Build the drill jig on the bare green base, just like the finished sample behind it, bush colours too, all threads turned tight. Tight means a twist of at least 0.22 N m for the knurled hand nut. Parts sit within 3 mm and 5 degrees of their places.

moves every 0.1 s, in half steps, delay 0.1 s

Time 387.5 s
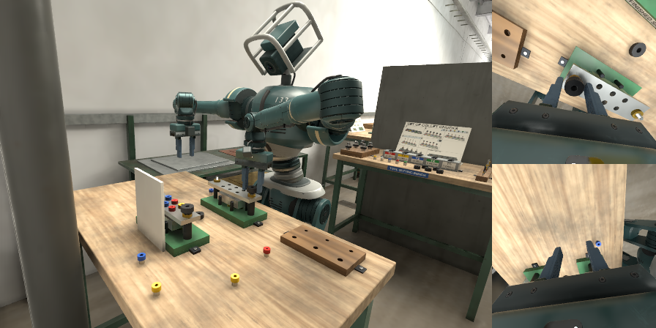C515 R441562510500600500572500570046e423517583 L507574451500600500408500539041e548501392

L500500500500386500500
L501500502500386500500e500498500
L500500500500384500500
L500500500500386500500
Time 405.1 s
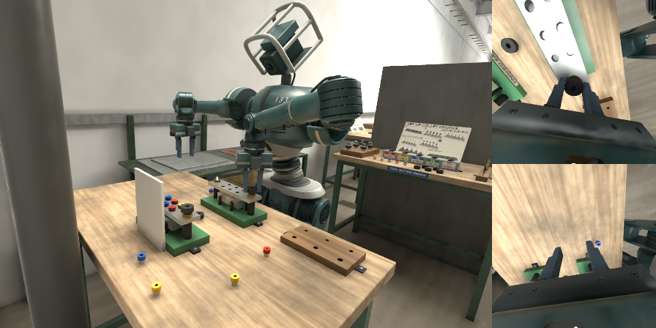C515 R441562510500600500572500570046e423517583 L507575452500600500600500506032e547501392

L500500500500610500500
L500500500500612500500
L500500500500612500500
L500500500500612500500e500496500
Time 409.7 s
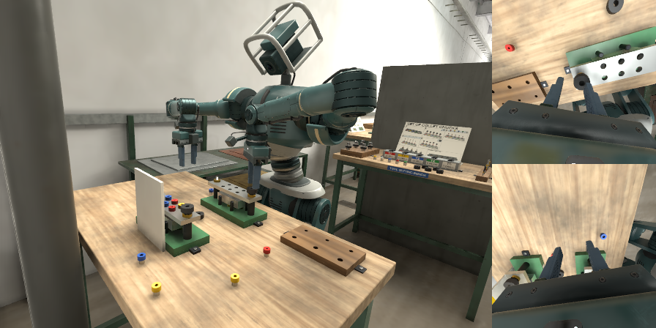C515 R447568496500600500557500582046e416521564 L508568445500600500469500595035e556497390

R539538406498466501500 L519526404499440498500
R539540408498466501500 L520530406500442500500
R539540408498466501500 L522530405500442500500
R538540408498464501500 L522532405498442501500e563518505
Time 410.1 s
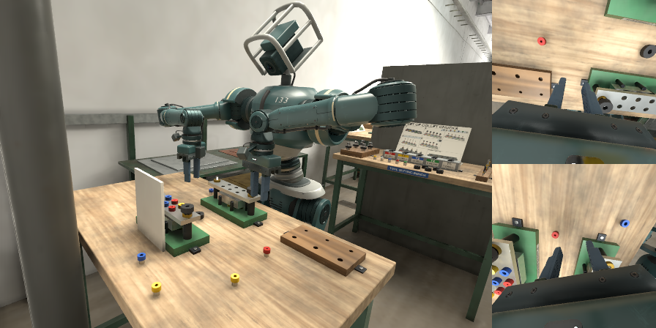C515 R454577476500600500535500594046e416527540 L512572426500600501433500574031e575502388

R536542411497464499500 L520536408498442501500e553514507
R534546416499466498500 L516538414498444501500
R526548436500474500500 L513542436499456498500
R516548460498482501500 L508542463499472498500
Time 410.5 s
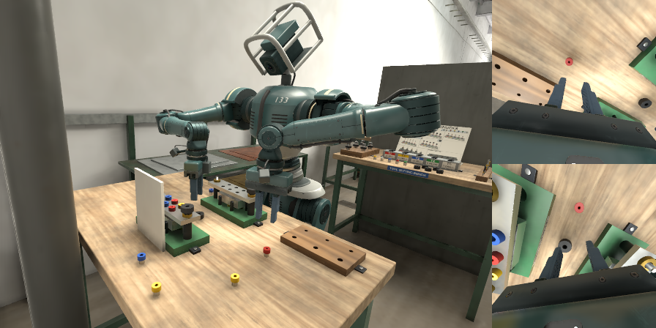C515 R462585457500600501510499599046e421531520 L516579407500600500408499540031e587506389

R507536483498490501500 L504532486500486500500
R501520496 L499516496
L500508500
R499504503
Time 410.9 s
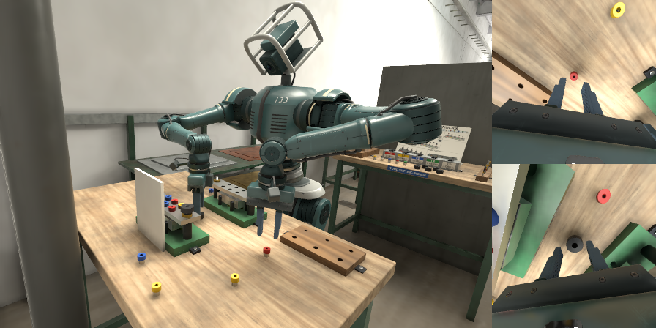C515 R464593451500600500501500600046e424535515 L517586402500600501404500527031e587509389

hold
hold
hold
R500510500
R501522502
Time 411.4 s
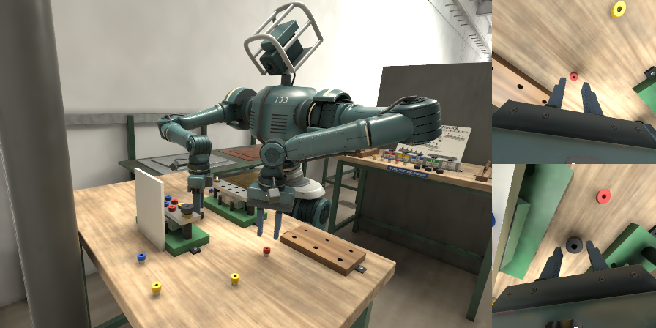C515 R464593452500600500502500600046e424535515 L517586402500600500404500527031e587509389

R501528502
R501526502
R500516500
hold
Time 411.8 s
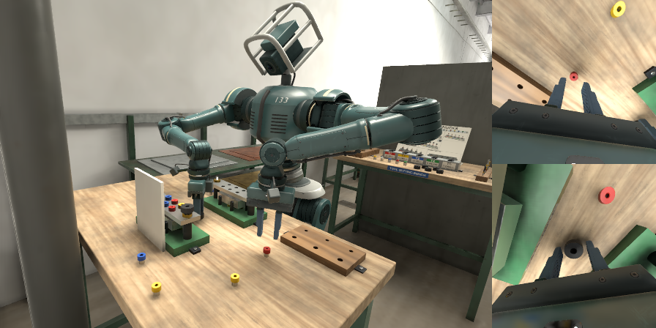C515 R464598452500600500502500600046e425537516 L517586402500600500404500527031e587509389

hold
R500500500500502500460
R500500500500502500460
R500500500500500500460
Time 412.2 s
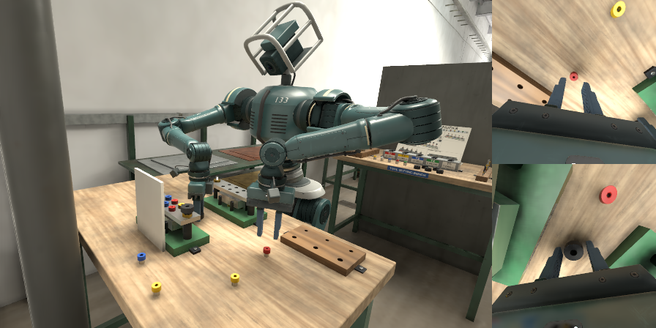C515 R464599452500600500502500600043e425538516 L517586402500600500404500527031e587509389

R500500500500500500466
hold
hold
R505470513500482500500
R511440530498464501500
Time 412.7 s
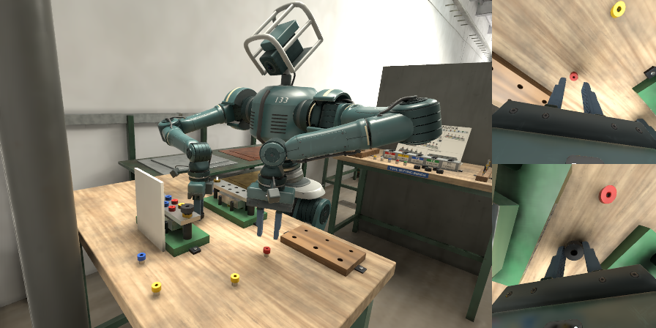C515 R464599452500600500502500600033e425538516 L517586402500600500404500527031e587509389

R516422552498446501500 L500500500
R521422571500436500500
R522424581502430499500
R525424582502428499500
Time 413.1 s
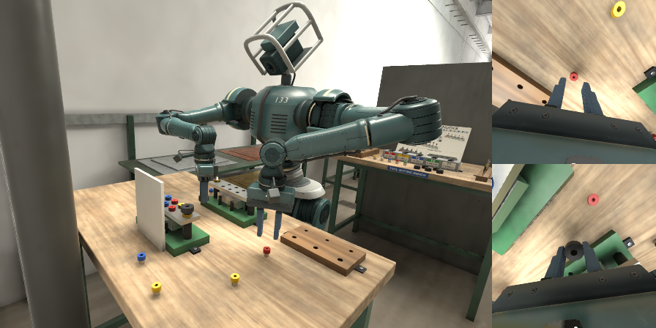C515 R467585462499600499468501595033e421530521 L517586402500600500404500527031e587509389

R525426582502428499500
R525432582502432499500
R520460569502444499500
R515490550502460499500
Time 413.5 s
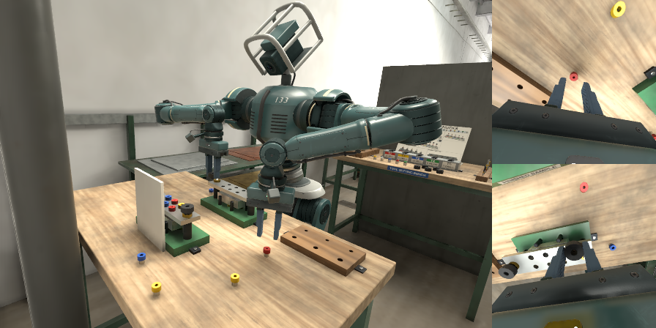C515 R473570479500600499425501567033e417521529 L517586402500600500404500527031e587509389

R509506525502478499500
R503510509
R501508502
hold
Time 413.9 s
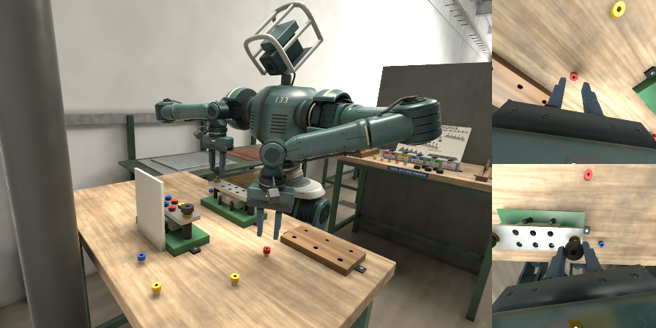C515 R475569486500600500414500551033e416521532 L517586402500600500404500527031e587509389

R499502498
hold
hold
hold
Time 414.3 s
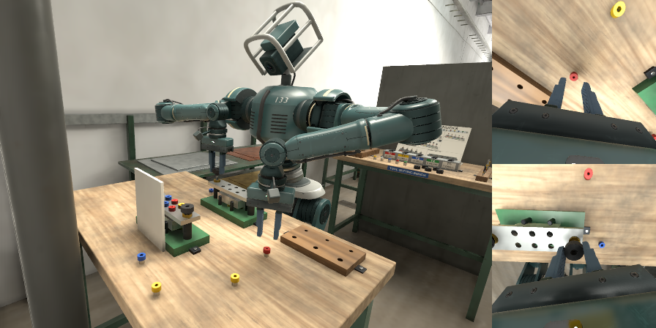C515 R475570485500600500414500551033e416522532 L517586402500600500404500527031e587509389

R501508502501500502500
R501514502
R501516502501500502500
R500514500
R500512500
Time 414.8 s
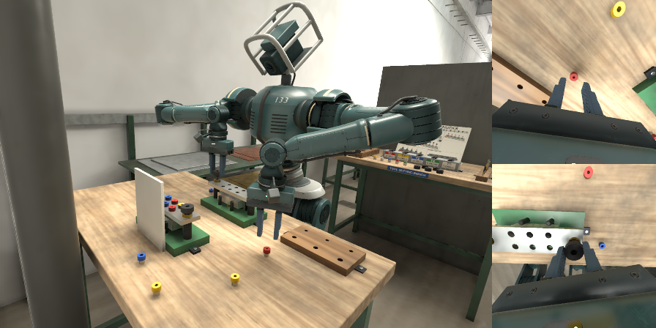C515 R475572486499600501414499551033e416523532 L517586402500600500404500527031e587509389

R500512500
hold
hold
hold
R500506500500546500500
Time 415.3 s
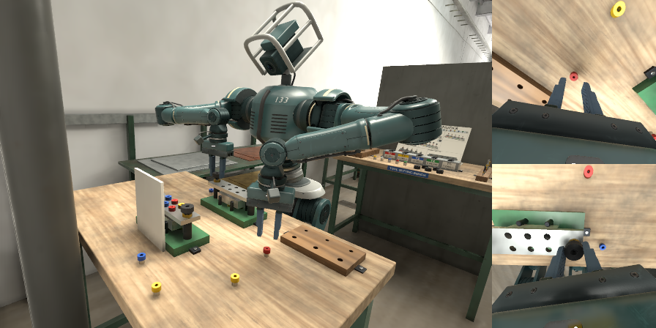C515 R475574486499600500414499551033e416524532 L517586402500600500404500527031e587509389

R500506500500592500500e502504499
R500506500500612500500
R500506500500614500500
R500506500500616500500
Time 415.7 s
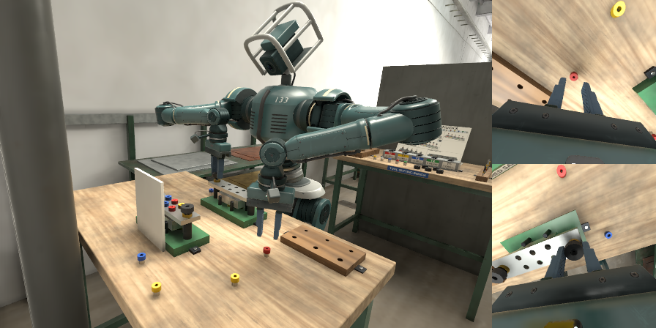C515 R475574486499600500450499587033e416524532 L517586402500600500404500527031e587509389

R500506500500616500500
R500506500500616500500
R500506500500616500500
R500506500500616500500e501508502
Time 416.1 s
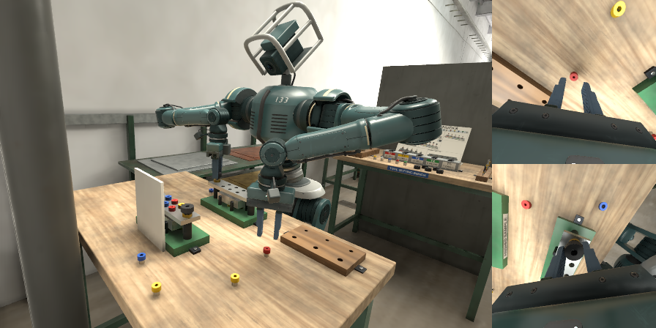C515 R475574486499600500530500595033e417527532 L517586402500600500404500527031e587509389

R500506500500614500500
R500506500500616500500
R500506500500616500500
R500506500500616500500
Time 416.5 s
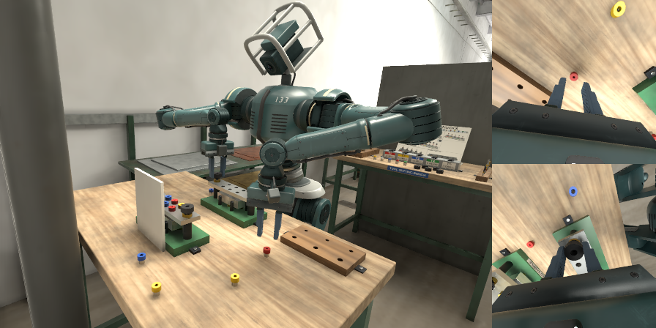C515 R475574486499600500590501543033e417528532 L517586402500600500404500527031e587509389

R500506500500616500500
R500506500500616500500
R500506500500616500500e504508499
R500506500500614500500
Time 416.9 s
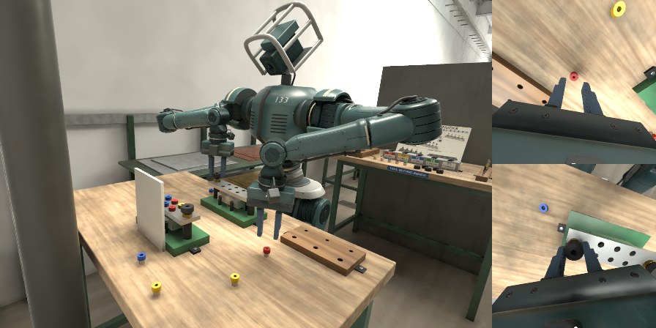C515 R475574486499600500593501462033e418531532 L517586402500600500404500527031e587509389

R500506500500614500500
R500506500500616500500e500500500
R500506500500616500500e497488499
R500506500500616500500
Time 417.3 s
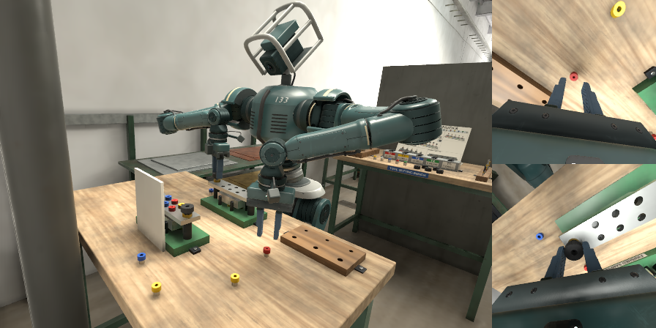C515 R475574486499600500536500407033e418532532 L517586402500600500404500527031e587509389

R500506500500608500500
R500506500500570500500
hold
R500506500500506500500
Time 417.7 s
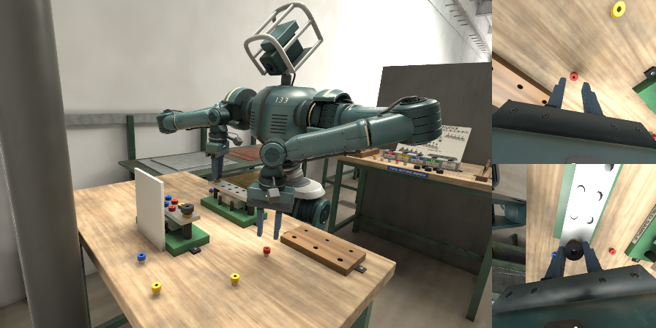C515 R475574486499600500468500405033e418532532 L517586402500600500404500527031e587509389

hold
R500506500500502500510
R501506502500500500509
hold
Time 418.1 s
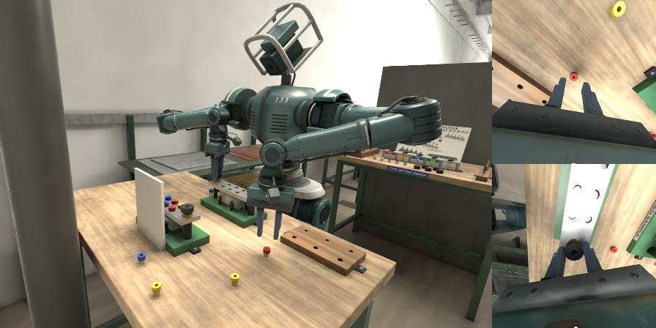C515 R475574486499600500465500406033e418532532 L517586402500600500404500527031e587509389

R500502500
R500500500500494500500
R500500500500456500500
R500498500500414500500e494484502
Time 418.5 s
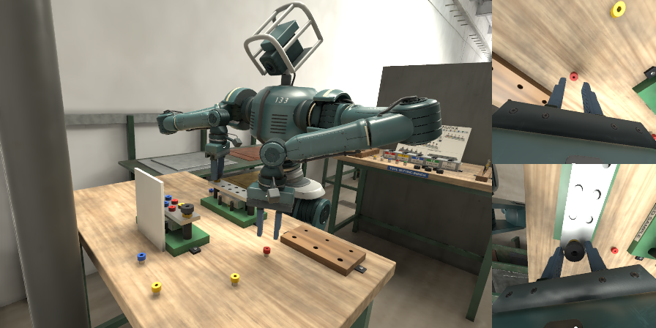C515 R475575486499600500467500406042e418533532 L517586402500600500404500527031e587509389

R500500500500390500500
R500500500500386500500
R500500500500386500500
R498498501500386500500
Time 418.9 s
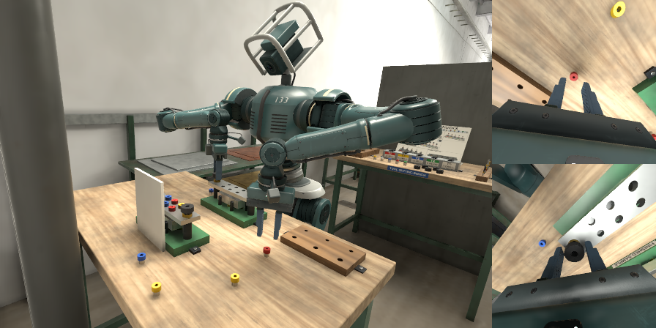C515 R475575486499600500536501407042e417530532 L517586402500600500404500527031e587509389

R498500501500386500500
R500500500500386500500
R500500500500386500500
R499498498500386500500e497484499
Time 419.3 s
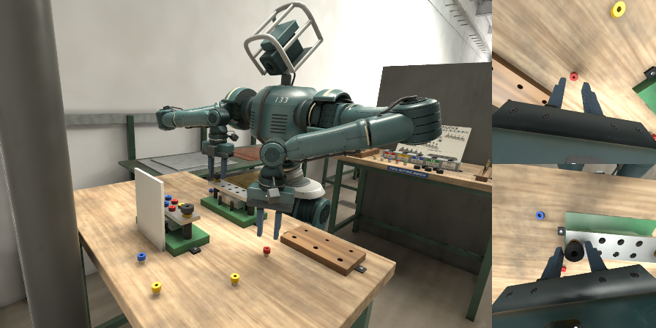C515 R475575486499600500593501463042e417528532 L517586402500600500404500527031e587509389

R500500500500386500500
R500500500500386500500
R500500500500386500500
R500498500500386500500
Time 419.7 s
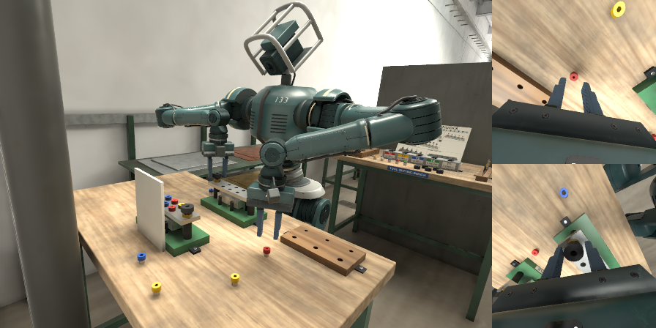C515 R475575486499600500590501543042e417526532 L517586402500600500404500527031e587509389

R500500500502386499500
R500500500502386499500
R499500498500386500500e496488501
R499498498499386498500
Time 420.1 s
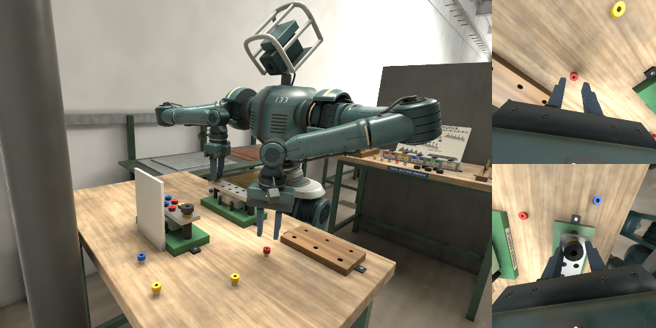C515 R475575486499600501530500595042e416524532 L517586402500600500404500527031e587509389

R500498500500386500500
R500500500500386500500
R500500500500386500500
R500500500500388500500
